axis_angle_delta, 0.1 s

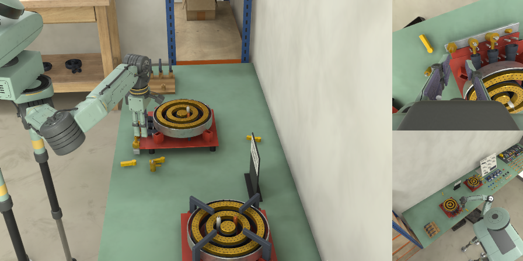R 564 87 98, 0 1 -100, 4 100 1, 34. Base. Camera 1027 -1223 1005, -17 81 -56, 98 19 -1

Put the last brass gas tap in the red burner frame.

position: 3.1 -5.6 0.0; rotation: -0.28 -0.14 -0.95 1.6
base: 0.0 0.0 0.0
